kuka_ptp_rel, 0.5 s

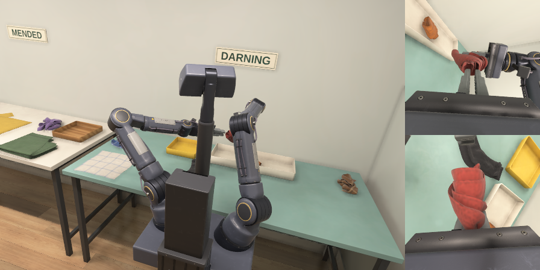R joints -53 47 -69 65 -135 -86 45, 547 -50 289, 11 35 -93, 76 57 31, 16. L joints 61 27 91 121 -159 0 -173, 472 30 335, 63 -75 -21, -10 -35 93, 9. Torso joints 458. Base. Camera -789 -181 861, 89 22 -40, 28 -96 8

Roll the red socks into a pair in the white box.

R: PTP_REL {A1 1.70, A2 -0.35, A3 0.69, A4 2.16, A5 -4.05, A6 9.12, A7 -19.58}
R: GRIP(10.0)
L: GRIP(9.5)
